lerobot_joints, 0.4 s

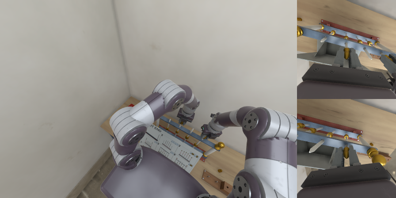R joints -9 24 33 94 0 29 166, 435 -131 278, 0 0 -100, 41 -91 0, 19. L joints -22 14 50 75 0 41 -153, 435 36 308, 0 0 -100, 9 -100 0, 19. Torso joints 856. Base. Camera 9 42 969, 55 36 -76, 55 -84 0
{"right_j1.pos": -9.1, "right_j2.pos": 23.8, "right_j3.pos": 33.0, "right_j4.pos": 94.1, "right_j5.pos": -0.5, "right_j6.pos": 29.2, "right_j7.pos": 165.6, "right_grip.pos": 21, "left_j1.pos": -22.2, "left_j2.pos": 14.1, "left_j3.pos": 49.8, "left_j4.pos": 74.6, "left_j5.pos": 0.3, "left_j6.pos": 41.2, "left_j7.pos": -152.6, "left_grip.pos": 21, "t1.pos": 855.7, "forward.pos": 0.0, "left.pos": 0.0, "turn_left.pos": 0.0}

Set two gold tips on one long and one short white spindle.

{"right_j1.pos": -9.0, "right_j2.pos": 24.8, "right_j3.pos": 33.2, "right_j4.pos": 93.5, "right_j5.pos": -0.4, "right_j6.pos": 28.7, "right_j7.pos": 165.4, "right_grip.pos": 0, "left_j1.pos": -22.1, "left_j2.pos": 14.9, "left_j3.pos": 49.9, "left_j4.pos": 74.1, "left_j5.pos": 0.3, "left_j6.pos": 40.8, "left_j7.pos": -152.8, "left_grip.pos": 0, "t1.pos": 855.5, "forward.pos": -0.1, "left.pos": -0.1, "turn_left.pos": 0.0}
